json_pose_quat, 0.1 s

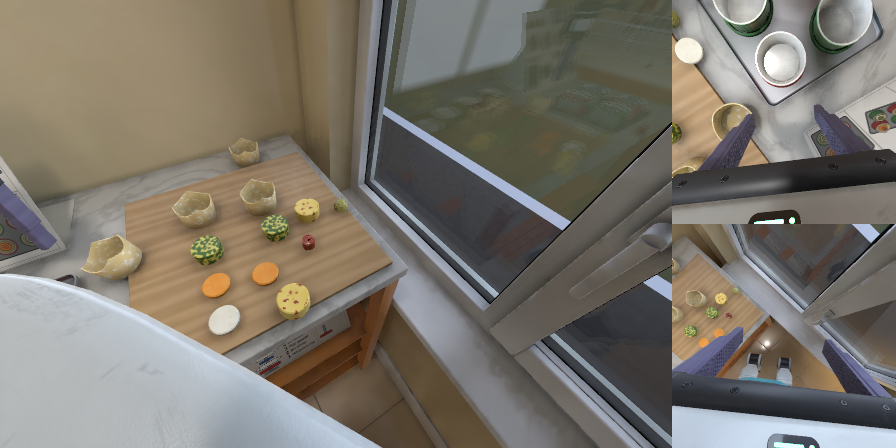R 347 -51 536, 34 0 -94, 0 -100 0, 128. L 152 645 117, -9 -5 -99, -51 86 0, 95. Head 25 48. Camera 141 33 463, 61 28 -74, 42 -91 0
{"right": {"position": [0.347, -0.051, 0.536], "rotation": [0.001, -0.985, 0.000, -0.173], "gripper": 0.128}, "left": {"position": [0.152, 0.645, 0.117], "rotation": [0.052, 0.265, -0.963, 0.013], "gripper": 0.095}, "head": [0.437, 0.838]}

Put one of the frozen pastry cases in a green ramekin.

{"left": {"position": [0.206, 0.636, 0.117], "rotation": [0.026, 0.282, -0.959, 0.009]}, "head": [0.435, 0.839]}
